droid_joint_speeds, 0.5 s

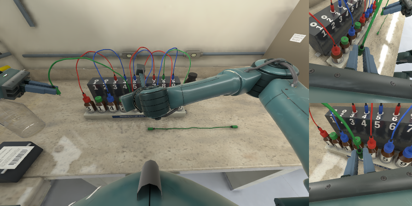R joints 96 17 -93 123 -147 75 86, 450 81 203, 76 43 -49, 50 -87 1, 12. L joints 102 87 -94 91 -33 73 -71, 448 368 242, 30 -82 -49, -94 -34 -1, 12. Torso joints 434. Base. Camera 113 -2 459, 75 -2 -66, -3 -100 0

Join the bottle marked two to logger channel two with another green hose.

[0.00, 0.00, 0.00, 0.00, 0.00, 0.00, 0.00, 1.00, 0.00, 0.00, 0.00, 0.00, 0.00, 0.00, 0.00, 1.00, 0.000, 0.001, 0.059, 0.000]
